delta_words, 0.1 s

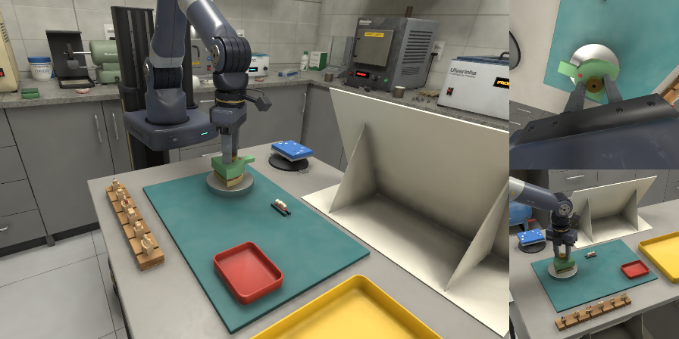R -46 280 635, 0 100 -1, -24 -1 -97, 36. Camera 375, 2 45 89, 100 -5 0

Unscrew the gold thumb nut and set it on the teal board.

R right 1 down 1 tipaway 1 cw 27
